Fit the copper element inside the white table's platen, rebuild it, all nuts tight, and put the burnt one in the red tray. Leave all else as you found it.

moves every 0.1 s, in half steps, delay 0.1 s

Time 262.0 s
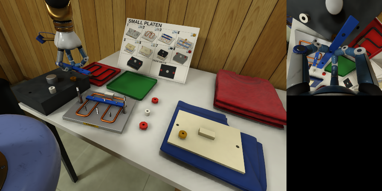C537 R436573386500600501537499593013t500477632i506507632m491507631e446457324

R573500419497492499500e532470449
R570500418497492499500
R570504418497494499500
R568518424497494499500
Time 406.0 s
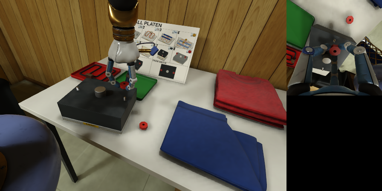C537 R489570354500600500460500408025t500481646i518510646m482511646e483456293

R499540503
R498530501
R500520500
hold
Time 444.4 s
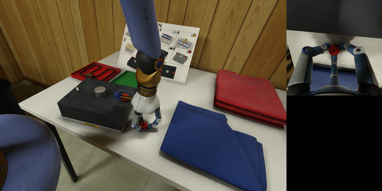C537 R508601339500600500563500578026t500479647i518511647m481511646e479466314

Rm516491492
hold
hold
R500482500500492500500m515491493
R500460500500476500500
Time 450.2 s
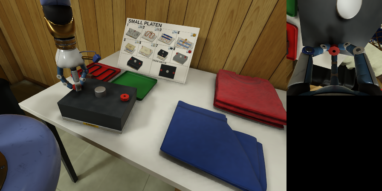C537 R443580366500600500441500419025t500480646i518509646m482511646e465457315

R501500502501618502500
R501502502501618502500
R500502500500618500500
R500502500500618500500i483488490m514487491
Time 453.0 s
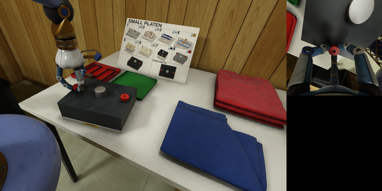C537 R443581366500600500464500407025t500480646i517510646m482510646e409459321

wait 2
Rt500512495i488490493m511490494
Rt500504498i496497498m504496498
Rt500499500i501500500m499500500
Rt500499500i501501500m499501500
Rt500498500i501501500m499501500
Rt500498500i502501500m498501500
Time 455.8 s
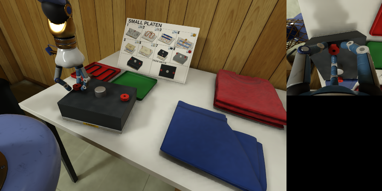C537 R443580366500600500565500576040t500472646i524514646m475514646e435452318

R502500499500384500500
R502500499500386500500
R500500500500386500500
R500500500500384500500
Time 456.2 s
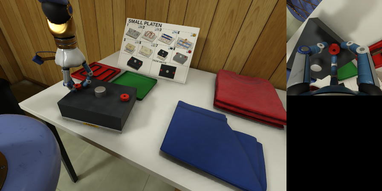C537 R443580366500600500495500600040t500472646i524514646m475514646e441451317

R500500500499384498500
R500500500499384498500
R500500500500384500500
R500500500500386500500
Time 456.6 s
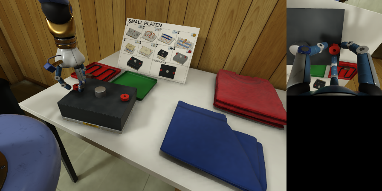C537 R443580366500600500420500560040t500472646i524514646m475514646e448452317

R500500500499386498500
R500500500499384498500
R500500500500384500500
R502500499500384500500
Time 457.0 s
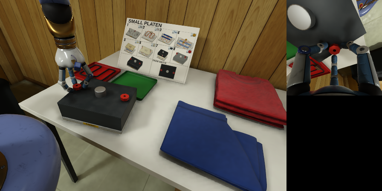C537 R443580366500600500402500478040t500472646i524514646m475514646e456454316

R499500498500384500500
R500500500500386500500
R500500500499386498500
R500500500499384498500
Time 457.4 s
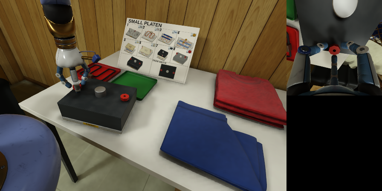C537 R443580366500600500453500412040t500472646i524514646m475514646e464457315

R500500500500392500500
R500500500500432500500
R500500500500476500500
hold
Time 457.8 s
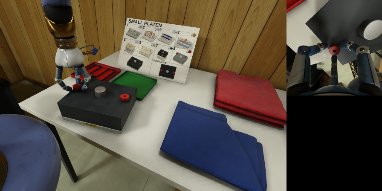C537 R443580366500600500523500403040t500472646i524514646m475514646e471460315

hold
hold
Rt500504500i496498500m503498500
hold
Rt500504500i496498500
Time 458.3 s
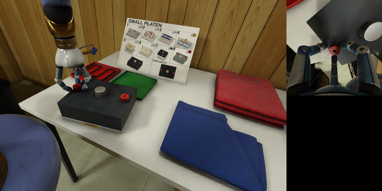C537 R443580366500600500525500403039t500473646i524514646m476514646e472461315

Rt500504500i496498500m503498500
Rt500504500i496498500m503498500
Rt500504500i496497500m503498500
Rt500504500i500499500m499501500
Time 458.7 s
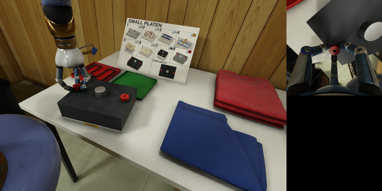C537 R443580366500600500524500403029t500478646i519511647m479512646e472460315

Rt500503499i495497498m504498499
Rt500508496i488493494m512493495
Rt500512494i483490491m517490492
R499500498500524500500t500509496i487492493m513493494
R501500497501570502500t500509496i487492493
R501498497501604502500i486493493
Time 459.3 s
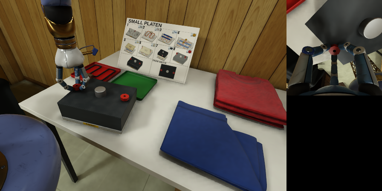C537 R443580366500600500511500401025t500480646i518510646m481511646e471460315

R499498498500616500500t500511495i484493492m513492493
R499500498500618500500t500513494i483492491m515491492
R499498498500616500500t500514493i481491490m517490491
R497498499500616500500
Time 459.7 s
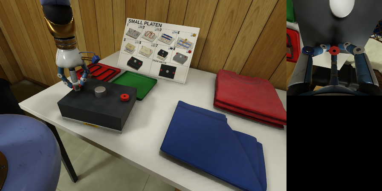C537 R443580366500600500432500427025t500480646i518509646m481510646e463456315

R497498499501616502500
R497498499501616502500
R497498499500616500500
R496498500500616500500
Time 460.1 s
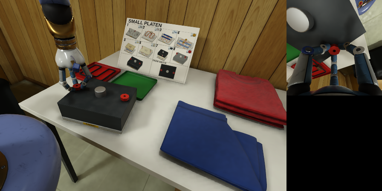C537 R443580366500600500400500505025t500480646i518509646m481510646e455454316

R496498500501616502500
R496498502501616502500
R496498502501616502500
R496498502501616502500
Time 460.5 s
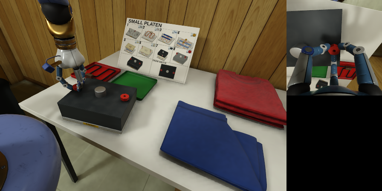C537 R443580366500600500448500586025t500479646i517509646m481509646e445452317

R496498502500616500500
R497498504500614500500
R497498504501614502500
R497498504501616502500m517493491
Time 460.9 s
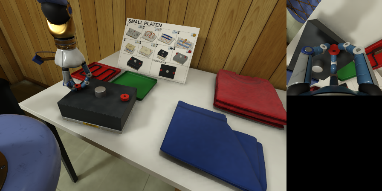C537 R443580366500600500521500598025t500480646i517509646m481509646e440452318

R499498503501616502500
R499498503500616500500
R499498503500616500500
R499498503500616500500
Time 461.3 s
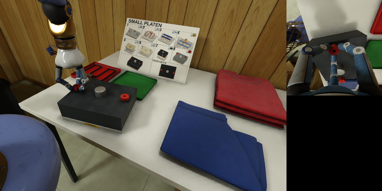C537 R443580366500600500588500547025t500480646i517510646m480510646e433452319

R501498502500616500500
R501498502500616500500
R501498502500616500500
R500498500500616500500
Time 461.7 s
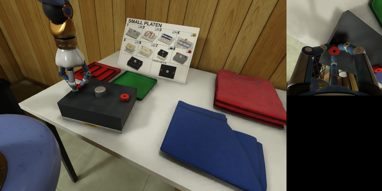C537 R443580366500600500593500463025t500480646i517510646m481510646e425453319

R500498500500616500500e454512503
R501500497500616500500
R501500497500616500500
R501500497500616500500
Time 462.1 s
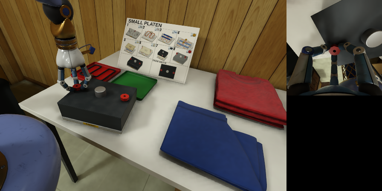C537 R443580366500600500532500405025t500480646i518510646m481511646e417456320

R499500498498616501500
R499498498498590501500
R499498498500542500500
R499498498500510500500
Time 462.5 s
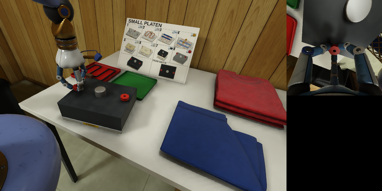C537 R444580366500600500461500408025t500480646i518510646m481511645e409459321

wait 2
Rt500507497i490495495m509496496
Rt500499500i499500500m501500500
Ri501500500m499500500
Rt500499500i501501500m499501500
Rt500499500i501501500m498501500
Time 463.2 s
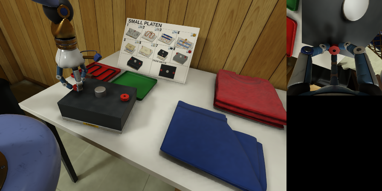C537 R443580366500600500460500408030t500477646i520510647m479512646e408459321

Rt500498500i502502500m498502500
Rt500496500i503502500m497502500
Rm499501500
Ri503502500m499501500
Rt500498500i502502500m499501500
R500500500500474500500
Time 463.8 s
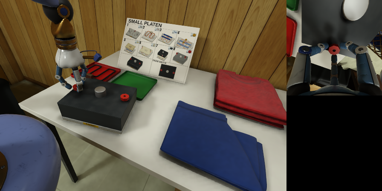C537 R443580366500600500460500408036t500474646i523512647m478513646e408459321

R500500500500428500500m498501500
R500500500502396499500
R501498502502386499500
R500498500500386500500m500500501
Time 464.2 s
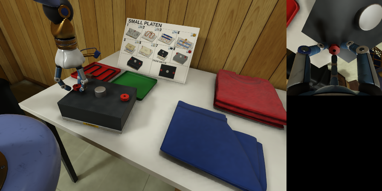C537 R443580366500600500505500400040t500472646i524514647m476514646e413457321

R500498500500386500500
R500500500500384500500
R500500500502384499500
R500500500502384499500
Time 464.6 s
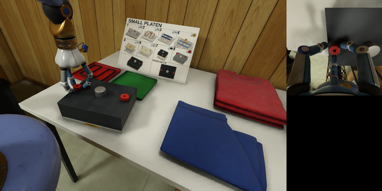C537 R443580366500600500579500438040t500472646i524514647m476514647e421454320

R500498500500384500500
R502498499500386500500
R503500501500386500500
R500500500500384500500
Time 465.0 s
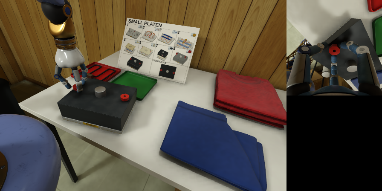C537 R443580366500600500598500520040t500472646i524514647m476514647e429452319

R500498500500384500500
R500498500500386500500
R500500500500386500500
R500500500499384498500
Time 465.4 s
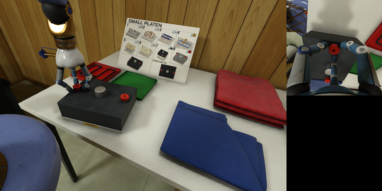C537 R443580366500600500548500588040t500472646i524514647m476514647e436452318

R500500500499384498500
R500500500500386500500
R500500500500386500500
R500500500500384500500
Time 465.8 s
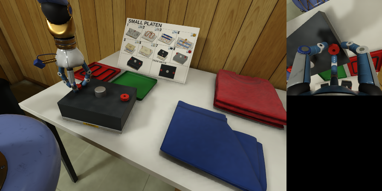C537 R443580366500600500464500593040t500472646i524514647m476514647e443452317

R500500500499384498500
R502498499499386498500
R500500500500386500500
R500500500500384500500
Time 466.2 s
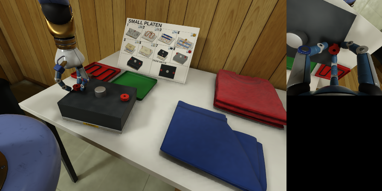C537 R443580366500600500403500523040t500472646i524514647m476514647e453453316

R500500500499384498500
R499500498499386498500
R499500498500386500500
R500500500500384500500
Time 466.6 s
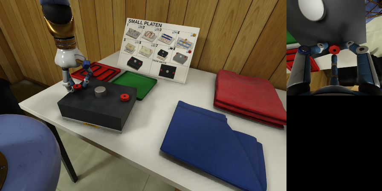C537 R443580366500600500413500450040t500472646i524514647m476514647e459455316

R500500500500384500500
R500500500500410500500
R502500499500458500500
R500500500500490500500
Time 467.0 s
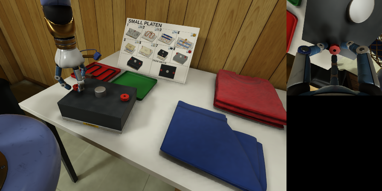C537 R443580366500600500475500403040t500472646i524514647m476514647e467458315

hold
hold
hold
Rt500504501i496498500m505497500
hold
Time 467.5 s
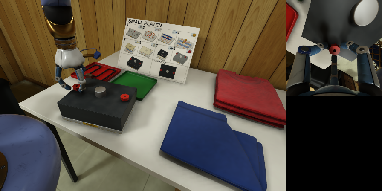C537 R443580366500600500480500402040t500472646i524514647m476514647e467458315

Rt500505500i496498500m505497500
Rt500506500i496497500m505497500
Rt500506500i496497500m505497500
Rt500505500i499500500m501499500
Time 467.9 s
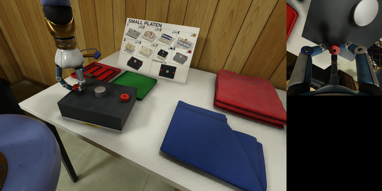C537 R443580366500600500480500402028t500479647i520512647m481511647e467458315

Rt500504498i495497498m506497497
Rt500509495i487493494m513492493
Rt500514492i481489489m520488488
Rt500515492i480488489m520488488
R500498500500526500500
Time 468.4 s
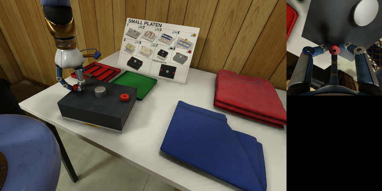C537 R443581366500600500480500402025t500480646i519511647m482511647e467458315

R500498500500570500500i482489490
R500498500500600500500m519488489
R500498500500612500500
R500498500501614502500
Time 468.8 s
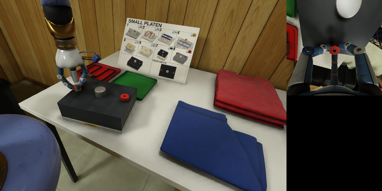C537 R443581366500600500440500420025t500480646i519510646m483511646e463457316

R500498500501612502500
R500498500500612500500
R499498498500612500500
R499498498500612500500t500515493i481490490m517487490
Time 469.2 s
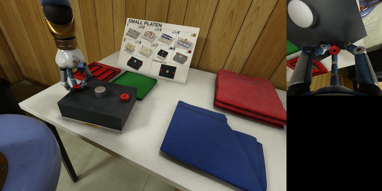C537 R443581366500600500400500492025t500480646i519510646m483511646e455454317

R499498498500612500500
R497498499500612500500
R498498501501614502500
R498498501501614502500
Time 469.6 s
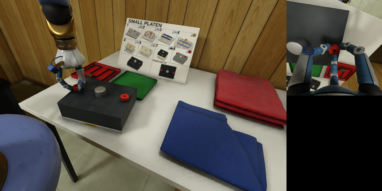C537 R443581366500600500427500569025t500480646i518510646m482510646e447452317

R498498501500612500500
R498498501500612500500
R498498501501612502500
R498498501501612502500
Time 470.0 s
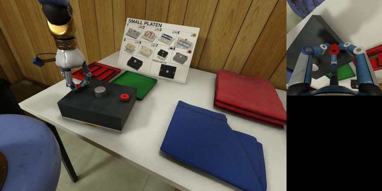C537 R443581366500600500504500600025t500480646i518510646m482509647e440452318

R498498501500612500500
R498498501500612500500
R498498501500612500500
R498498501500612500500
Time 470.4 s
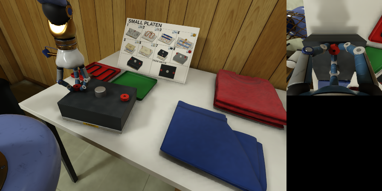C537 R443581366500600500577500564025t500480646i518510646m482510647e434452319

R498498501500612500500
R499498503501614502500
R499498503500614500500i480493490m517484489
R499498503500614500500i479495490m515482489
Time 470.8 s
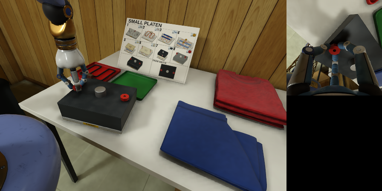C537 R443581366500600499599500486025t500480646i520507646m485513647e427453319

R502498504502614499500i476498490m513482490e454512503
R503500501500614500500i477501491m512478489
R502498499500614500500i478507492m510474489
R501498497500614500500i477510493m508471489
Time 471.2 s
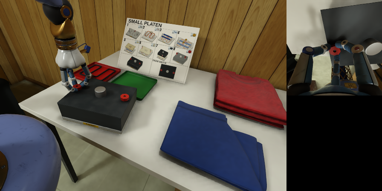C537 R443581366500600500555500417023t500482646i520500645m489518646e418455320

R501498497499614498500i478512493
R501498497497590499500
R495498498500546500500
R494498497500514500500
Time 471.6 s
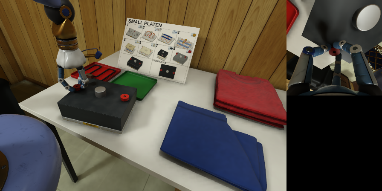C537 R444581367500600500482500402022t500483645i516495643m491521645e411459322

hold
hold
Rt500507497i492505498m505483495
Rt500501500i500499500m501500500
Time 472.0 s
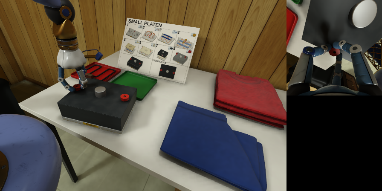C537 R444581367500600500476500403023t500483645i516495643m492522645e410459322

Rt500499500i501501500m499500500
Rt500499499i501503500m497500500
Rt500498499i500504500m496500500
R496500497t500498499i500504500m496501500
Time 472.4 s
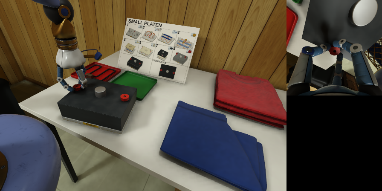C537 R444581366500600500476500403028t500480646i520493643m492524645e410459321

Rt500492501i506511502m489502501
Rt500492501i506519503m488496502
Rt500495501i507519503m489493502
Ri502512502m494493501
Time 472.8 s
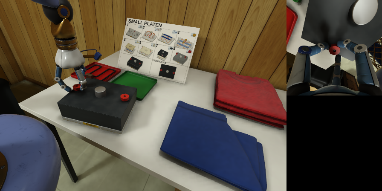C537 R443581366500600500476500403039t500473646i525507645m481522646e409459321

Ri499504501m496494501
Rm498497500
R500500500500478500500t500499500m498498500
R500500500500438500500
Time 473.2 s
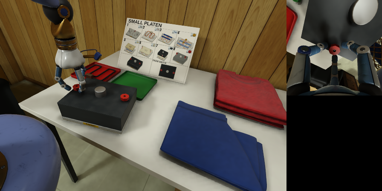C537 R443581366500600500478500402041t500472646i525514647m476515647e410459321

R502498499500410500500
R502498499502400499500
R500498500502400499500
R500498500500400500500
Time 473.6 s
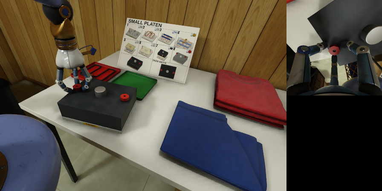C537 R443581366500600500542500409041t500471646i525514647m475515647e415456320

R501498502500400500500
R501498502500400500500
R500500500500424500500
R500500500500464500500
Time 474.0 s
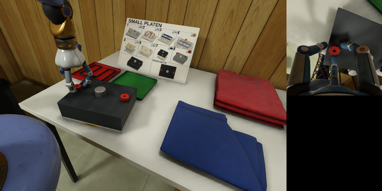C537 R443581366500600500592500461041t500471646i525514647m475515647e422454320

hold
hold
R500500500500500500500
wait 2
Rt500504501i495498500m504497500
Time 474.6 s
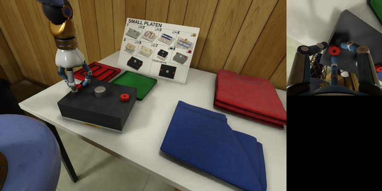C537 R443581366500600500595500469041t500471646i525514647m475515647e424454320

hold
Rt500504500i495497500m504497500
Rt500506500i495497500m505497500
Rt500506500i495497500m505497500
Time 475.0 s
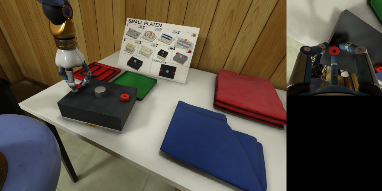C537 R443581366500600500595500469032t500476647i520512647m479512647e424454320

Rt500505500i495497500m500500499
Rt500501499i498499499m503498499
Rt500508496i490494494m512493494
Rt500513493i483490490m519489490
Rt500513494
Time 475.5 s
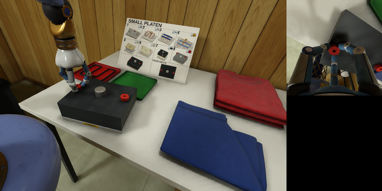C537 R443581366500600500595500469026t500480646i518510647m480511647e424454320

Rm518490491
hold
R500498500500508500500m517489492
R500498500500522500500
R500498500500532500500
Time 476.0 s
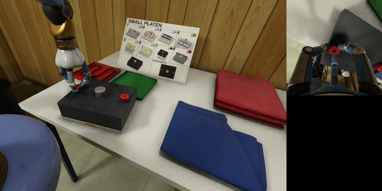C537 R443581366500600500594500465025t500480646i518510646m482512647e424454320

R500498500501536502500t500513494i482491490m517488490
R501498502500536500500t500515493i478491489m518485489
R501498502500536500500t500517492i475491487m519483488
R501498502500536500500t500518491i473492485m518482487
